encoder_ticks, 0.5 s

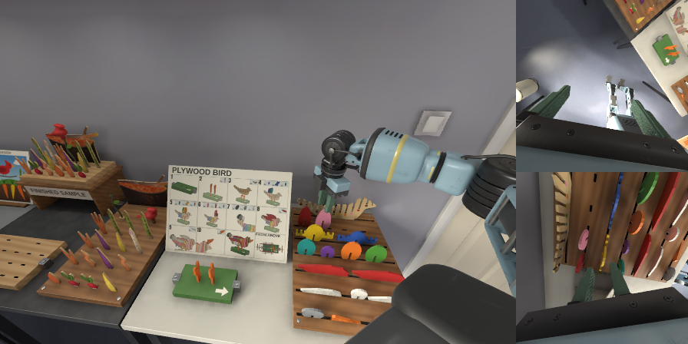R joints 102 69 -89 90 -91 87 -58, 481 -470 160, 0 1 -100, -98 19 0, 28. L joints 7 132 38 111 137 -94 41, 344 304 460, 0 0 -100, 0 -100 0, 110. Torso joints 477. Base. Head -28 32. Camera 143 -43 600, 74 -40 -53, -48 -88 0
3211,2831,1036,3067,1009,3034,1382,28,2128,3547,2484,3310,3604,982,2513,110,477,0,0,2048,1724,2414

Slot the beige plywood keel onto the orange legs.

3221,2771,1019,2747,1029,3024,1348,28,2128,3547,2484,3309,3604,981,2513,110,477,0,0,2048,1725,2414
